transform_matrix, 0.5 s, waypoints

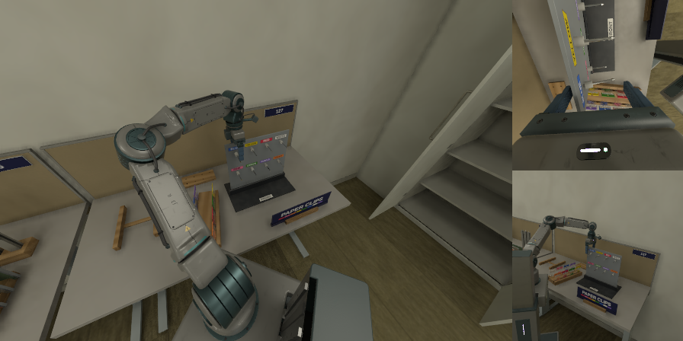R 256 -487 322, -2 2 -100, -70 72 3, 96. Base. Head -69 43. Camera -47 72 787, 26 -69 -68, -94 -35 0
matrix: -0.715 -0.699 -0.016 0.256 -0.699 0.715 0.022 -0.487 -0.004 0.027 -1.000 0.322; gripper: 0.096
base: 0.000 0.000 0.000
head: -1.210 0.747

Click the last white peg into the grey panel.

matrix: -0.715 -0.699 -0.016 0.256 -0.699 0.715 0.022 -0.487 -0.004 0.026 -1.000 0.313; gripper: 0.084
base: 0.000 0.000 0.001
head: -1.207 0.747
